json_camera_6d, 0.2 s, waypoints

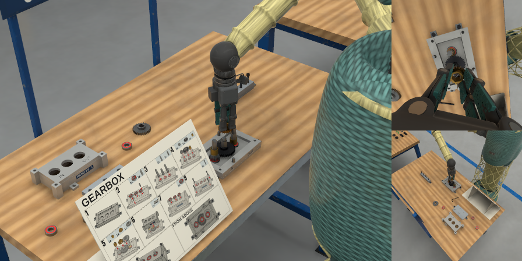R 92 -28 1865, 4 80 60, 32 56 -76, 25. Base. Camera 1242, -2 -80 -60
{"arm": {"position": [0.092, -0.028, 1.865], "rotation": [0.948, -0.217, 0.232, 0.316, 0.563, -0.764], "gripper": 0.025}, "base": [0.000, 0.000, 0.000]}

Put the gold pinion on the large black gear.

{"arm": {"position": [0.089, -0.014, 1.878], "rotation": [0.956, -0.195, 0.217, 0.291, 0.569, -0.769], "gripper": 0.015}, "base": [0.000, 0.000, 0.000]}
